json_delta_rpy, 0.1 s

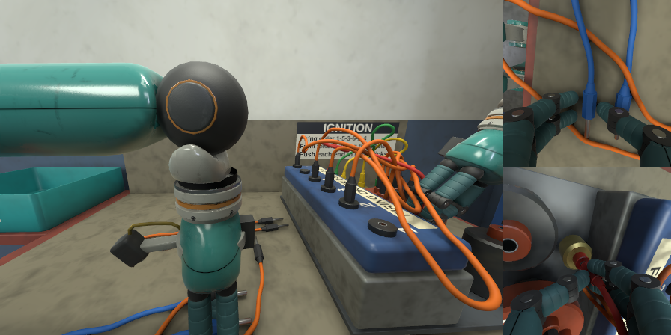R 420 -299 926, 15 41 -90, -20 90 38, 0, tips 0 -5 142, 12 8 146, -12 8 147. L 350 22 849, 1 0 -100, 99 12 1, 20, tips 0 19 145, 12 -18 147, -12 -18 147. Base. Head -4 13. Camera 200 -7 1070, 97 -7 -23, -7 -100 0

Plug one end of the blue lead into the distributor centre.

{}
